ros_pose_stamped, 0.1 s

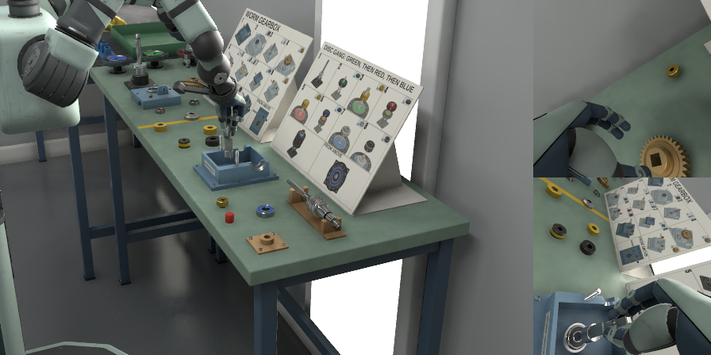R 447 -144 111, -1 0 -100, 71 70 -1, 5, tips 12 31 104, 19 48 105, 6 49 106, -8 36 48. L 603 544 81, 1 0 -100, -83 -56 0, 44, tips 12 -11 105, 20 -67 105, 5 -68 105, -9 -34 55. Base. Camera -105 -1570 695, 38 83 -42, 91 -41 1
right_pose: {position: {x: 0.4470, y: -0.1441, z: 0.1106}, orientation: {x: -0.385, y: -0.923, z: 0.002, w: 0.003}}
right_gripper: {position: 0.0053}
right_thumb: {thumb_x: 0.0118, thumb_y: 0.0309, thumb_z: 0.1044}
right_index: {index_x: 0.0195, index_y: 0.0483, index_z: 0.1048}
right_middle: {middle_x: 0.0059, middle_y: 0.0492, middle_z: 0.1056}
right_ring: {ring_x: -0.0082, ring_y: 0.0357, ring_z: 0.0482}
left_pose: {position: {x: 0.6027, y: 0.5442, z: 0.0811}, orientation: {x: 0.883, y: -0.470, z: 0.004, w: 0.000}}
left_gripper: {position: 0.0442}
left_thumb: {thumb_x: 0.0121, thumb_y: -0.0107, thumb_z: 0.1047}
left_index: {index_x: 0.0204, index_y: -0.0673, index_z: 0.1053}
left_middle: {middle_x: 0.0052, middle_y: -0.0677, middle_z: 0.1052}
left_ring: {ring_x: -0.0087, ring_y: -0.0339, ring_z: 0.0552}
base: {forward: 0.0000, left: 0.0000, turn_left: 0.000}

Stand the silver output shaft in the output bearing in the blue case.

right_pose: {position: {x: 0.4473, y: -0.1446, z: 0.1065}, orientation: {x: -0.379, y: -0.926, z: -0.002, w: 0.002}}
right_gripper: {position: 0.0000}
right_thumb: {thumb_x: 0.0107, thumb_y: 0.0372, thumb_z: 0.1024}
right_index: {index_x: 0.0192, index_y: 0.0472, index_z: 0.1044}
right_middle: {middle_x: 0.0054, middle_y: 0.0435, middle_z: 0.1029}
right_ring: {ring_x: -0.0082, ring_y: 0.0358, ring_z: 0.0481}
left_pose: {position: {x: 0.6026, y: 0.5442, z: 0.0812}, orientation: {x: 0.883, y: -0.469, z: 0.004, w: 0.000}}
left_gripper: {position: 0.0444}
left_thumb: {thumb_x: 0.0122, thumb_y: -0.0105, thumb_z: 0.1047}
left_index: {index_x: 0.0203, index_y: -0.0675, index_z: 0.1054}
left_middle: {middle_x: 0.0051, middle_y: -0.0678, middle_z: 0.1052}
left_ring: {ring_x: -0.0087, ring_y: -0.0339, ring_z: 0.0553}
base: {forward: -0.0002, left: 0.0002, turn_left: 0.000}
